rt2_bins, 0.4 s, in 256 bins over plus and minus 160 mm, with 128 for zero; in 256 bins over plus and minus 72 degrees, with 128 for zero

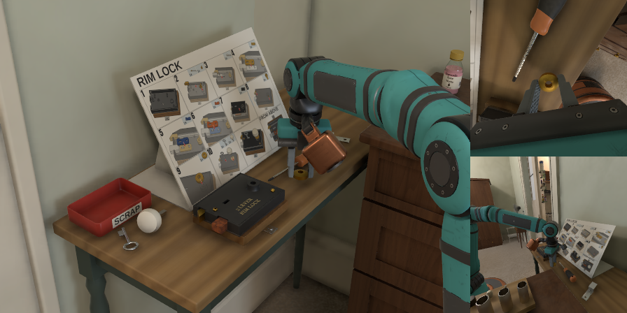R 781 -92 36, 0 1 -100, -41 -91 0, 32. Base. Camera -200 497 725, 79 -35 -50, -40 -92 1

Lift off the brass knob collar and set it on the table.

0 128 126 120 128 128 128 255 128 128 128
